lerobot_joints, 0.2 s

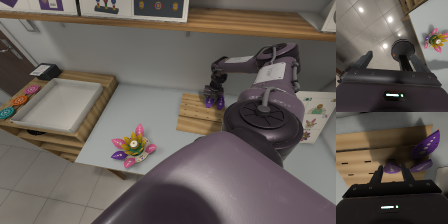R joints 75 84 -115 64 -52 15 132, 317 -662 48, 0 0 -100, -83 -55 0, 50. L joints -19 137 34 112 -76 43 140, 428 278 422, 0 0 -100, 0 -100 0, 110. Torso joints 814. Base. Head -45 54. Camera 107 -55 716, 42 -42 -81, -71 -71 0
{"right_j1.pos": 74.6, "right_j2.pos": 83.9, "right_j3.pos": -114.5, "right_j4.pos": 63.6, "right_j5.pos": -52.4, "right_j6.pos": 15.1, "right_j7.pos": 131.6, "right_grip.pos": 46, "left_j1.pos": -19.1, "left_j2.pos": 137.3, "left_j3.pos": 34.2, "left_j4.pos": 112.3, "left_j5.pos": -75.7, "left_j6.pos": 42.6, "left_j7.pos": 140.3, "left_grip.pos": 100, "t1.pos": 814.1, "forward.pos": 0.0, "left.pos": 0.0, "turn_left.pos": 0.0, "pan.pos": -45.0, "tilt.pos": 53.5}

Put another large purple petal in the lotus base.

{"right_j1.pos": 74.8, "right_j2.pos": 84.0, "right_j3.pos": -114.4, "right_j4.pos": 63.5, "right_j5.pos": -52.9, "right_j6.pos": 15.1, "right_j7.pos": 131.3, "right_grip.pos": 37, "left_j1.pos": -19.1, "left_j2.pos": 137.3, "left_j3.pos": 34.2, "left_j4.pos": 112.3, "left_j5.pos": -75.7, "left_j6.pos": 42.6, "left_j7.pos": 140.3, "left_grip.pos": 100, "t1.pos": 814.1, "forward.pos": -0.1, "left.pos": -0.1, "turn_left.pos": 0.0, "pan.pos": -45.0, "tilt.pos": 53.5}
